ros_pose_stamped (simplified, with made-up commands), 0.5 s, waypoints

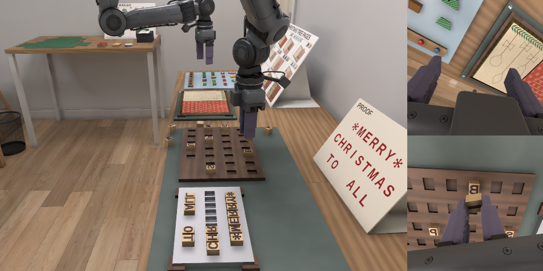R 273 -375 94, 0 0 -100, -12 -99 0, 21. L 395 242 148, 0 0 -100, 0 -100 0, 94. Base. Camera -122 -1081 465, 32 84 -43, 93 -36 -1
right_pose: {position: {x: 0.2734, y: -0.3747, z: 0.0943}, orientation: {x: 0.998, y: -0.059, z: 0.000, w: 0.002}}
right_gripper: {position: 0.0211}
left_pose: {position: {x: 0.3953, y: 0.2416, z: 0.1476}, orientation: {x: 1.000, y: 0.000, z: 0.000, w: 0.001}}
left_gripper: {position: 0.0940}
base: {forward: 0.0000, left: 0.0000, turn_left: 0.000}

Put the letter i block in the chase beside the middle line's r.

right_pose: {position: {x: 0.1745, y: -0.4898, z: 0.0925}, orientation: {x: 0.870, y: -0.494, z: 0.000, w: -0.002}}
right_gripper: {position: 0.0121}
left_pose: {position: {x: 0.3953, y: 0.2419, z: 0.1479}, orientation: {x: 1.000, y: 0.000, z: 0.000, w: 0.000}}
base: {forward: 0.0000, left: -0.0006, turn_left: 0.000}
